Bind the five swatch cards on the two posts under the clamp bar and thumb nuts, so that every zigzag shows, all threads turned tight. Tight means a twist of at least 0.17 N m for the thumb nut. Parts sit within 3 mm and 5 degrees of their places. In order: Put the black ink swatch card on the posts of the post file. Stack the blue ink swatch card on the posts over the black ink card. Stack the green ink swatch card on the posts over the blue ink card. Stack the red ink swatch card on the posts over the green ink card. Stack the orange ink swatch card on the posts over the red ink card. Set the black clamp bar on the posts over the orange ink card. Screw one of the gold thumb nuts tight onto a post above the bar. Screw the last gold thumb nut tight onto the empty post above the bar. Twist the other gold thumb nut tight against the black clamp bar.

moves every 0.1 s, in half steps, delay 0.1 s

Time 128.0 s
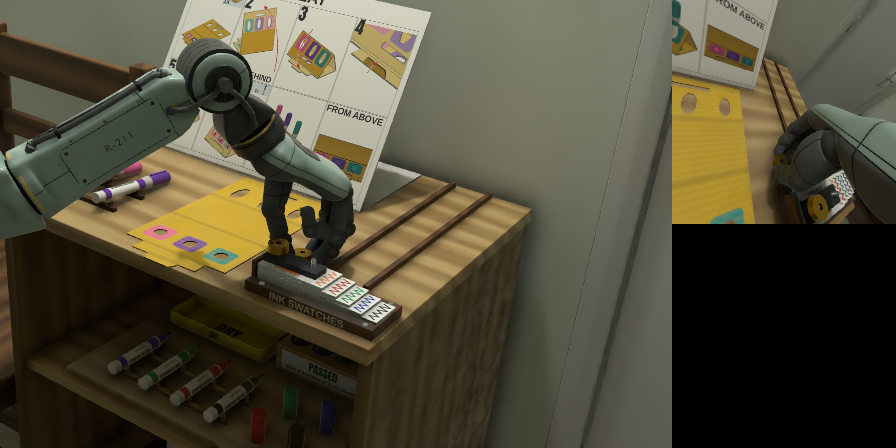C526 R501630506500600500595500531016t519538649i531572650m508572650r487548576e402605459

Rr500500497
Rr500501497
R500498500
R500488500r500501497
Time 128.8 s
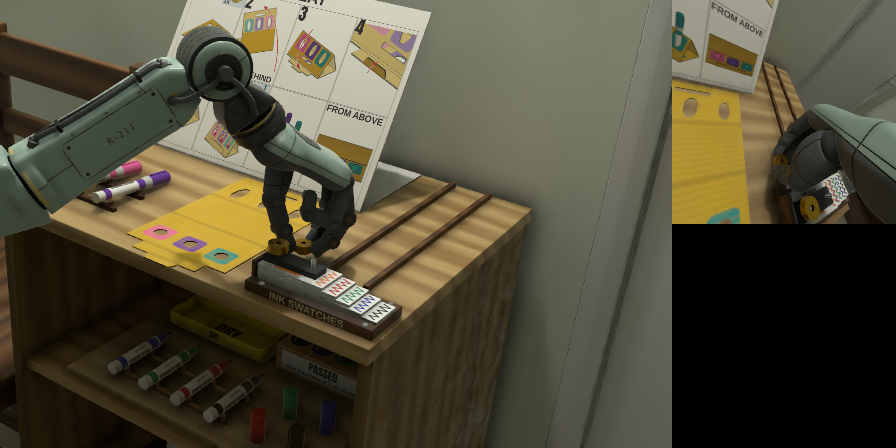C526 R501626506500600500594500534015t519538649i531572650m508572650r487550569e403605460

R501462494500470500500r500502499
R502464489500466500500
R502468482500466500500
R503474476500466500500
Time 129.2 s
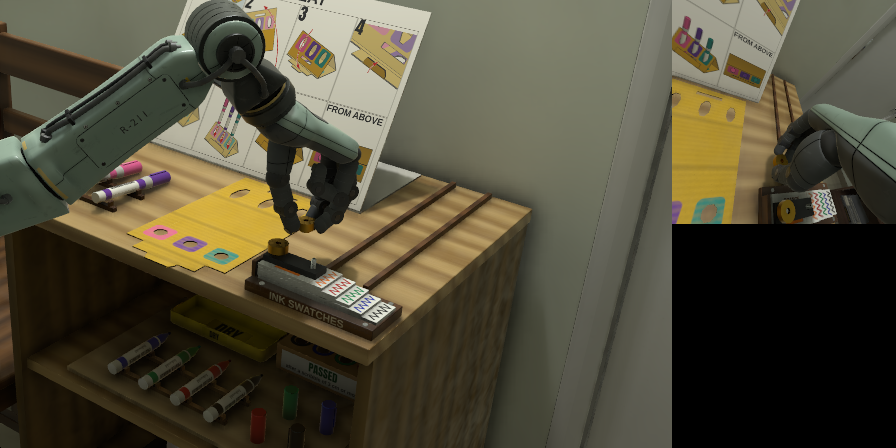C526 R501618505501600500585499553015t519538649i531572650m508572650r487552567e408604460

R505478470501466503500
R505486465501466503500
R506492464500466500500
R503498464500466500500
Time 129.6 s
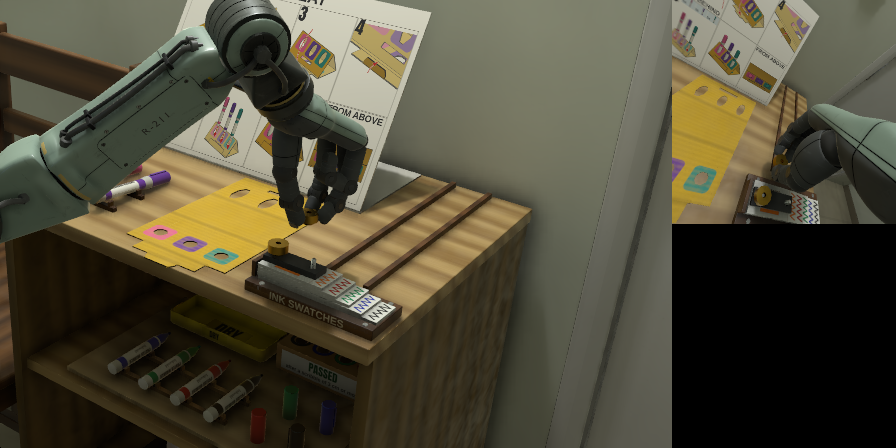C526 R502613499500600500568500573015t519538649i530572650m508572650r487552567e415602458

R503498464499466502500
R506500464499466502500
R506502464500466500500
R505506465500468500500
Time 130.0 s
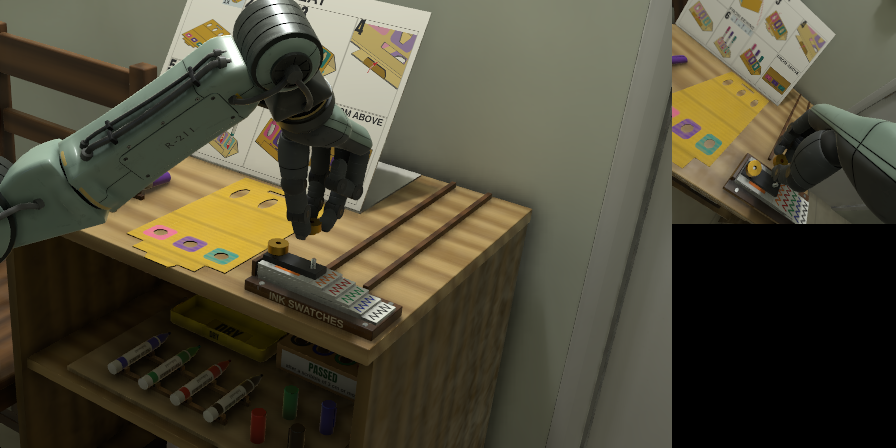C526 R503613491500600500547500588015t519538649i530572650m508572650r487552567e420600454

R505508470499472502500
R504512482499482502500
R501514494
hold
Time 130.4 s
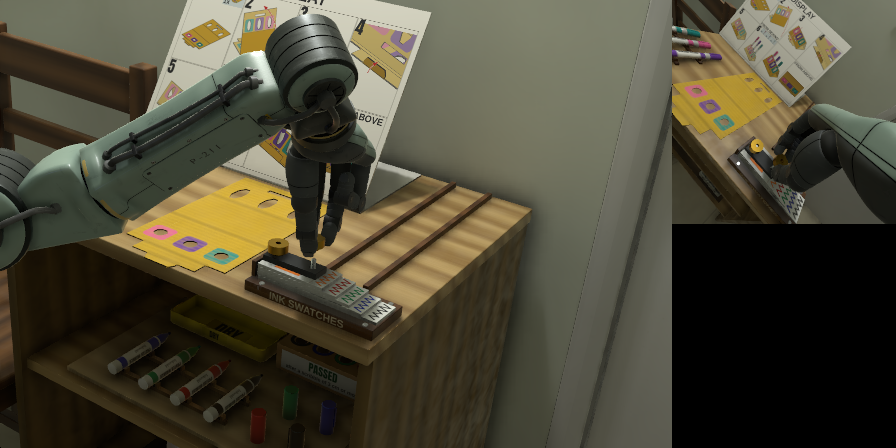C526 R504614484500600500528500596015t519538649i530572650m508572650r487552567e425598452

hold
hold
R500502500
R500504500
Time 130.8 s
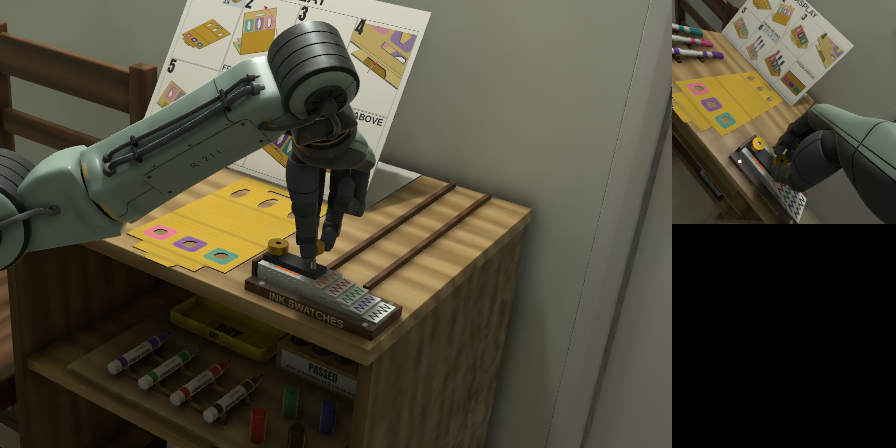C526 R504615484500600500528500596015t519538649i530572650m508572650r487552567e425599452

R500508500
R500512500
R500512500
R500510500500502500500
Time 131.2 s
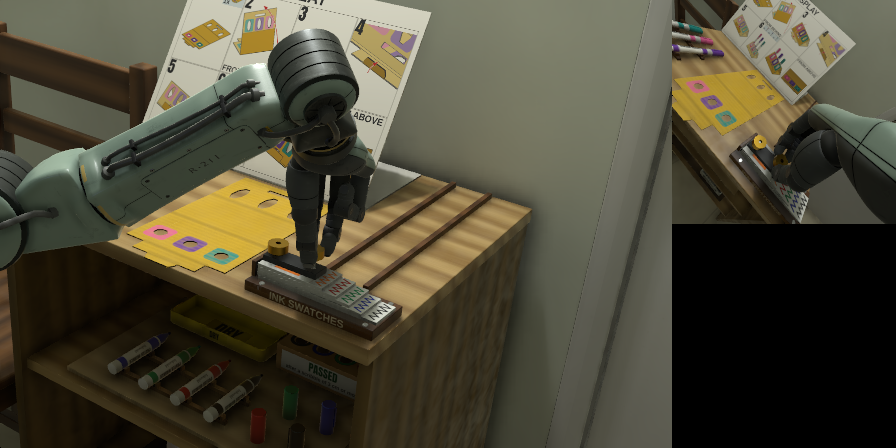C526 R504618484500600500528500596015t519538649i530572650m508572650r487552567e424599452

R500506500500516500500
R500502500500530500500
R498498499501536498500
R498500499501538498500
